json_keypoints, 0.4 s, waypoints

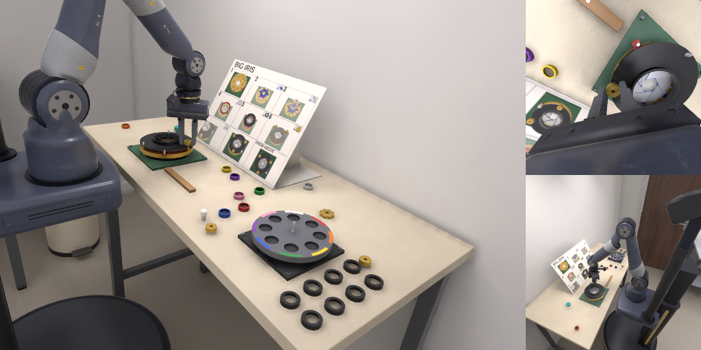R 401 39 61, 0 0 -100, -77 63 0, 24. Base. Camera -102 -898 468, 59 68 -43, 78 -61 9
{"arm": {"points": [401.4, 39.0, 181.4, 418.1, 25.1, 61.4, 384.5, 52.7, 61.4]}, "base": [0.0, 0.0, 0.000]}

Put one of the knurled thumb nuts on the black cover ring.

{"arm": {"points": [402.2, 38.8, 181.1, 407.6, 30.3, 61.2, 396.7, 47.1, 61.1]}}
